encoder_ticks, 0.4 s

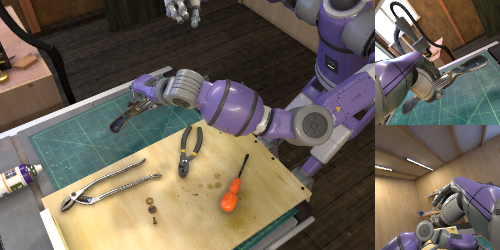R joints 69 73 -23 133 39 -17 98, 499 -131 1185, 38 89 -25, 77 -16 62, 21, tips 15 29 124, 24 65 126, 6 65 125, -10 40 66. L joints 102 2 -54 62 79 -60 -30, 618 -159 949, 9 -28 -96, -26 92 -29, 25, tips 15 -31 123, 23 -70 125, 6 -72 126, -10 -43 56. Torso joints 357. Camera 892 458 1618, -37 -55 -75, -84 55 1
2836,2876,1786,3562,2487,1856,3159,21,15,29,124,24,65,126,6,65,125,-10,40,66,3204,2076,1435,2750,2943,1366,1705,25,15,-31,123,23,-70,125,6,-72,126,-10,-43,56,357

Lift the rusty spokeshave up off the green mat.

3017,2840,1543,3336,2198,2377,2959,21,15,29,124,24,65,126,6,65,125,-10,40,66,3107,2267,1553,3015,3017,1345,1660,10,17,-54,115,22,-59,122,6,-57,120,-10,-43,55,357
